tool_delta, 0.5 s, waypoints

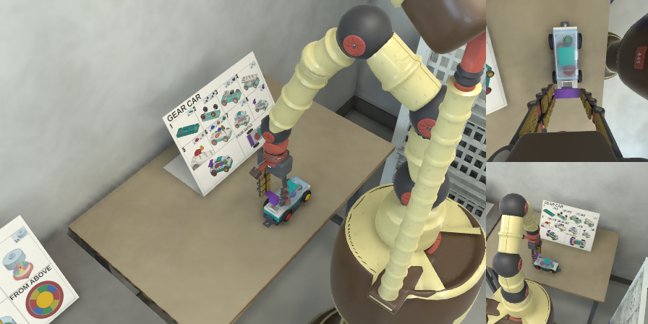R 75 1327 1031, 1 100 -2, 76 -1 -65, 54. Base. Camera 1446, -1 75 66, 100 1 0

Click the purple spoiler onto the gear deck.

R503501516501501500490 B500500500
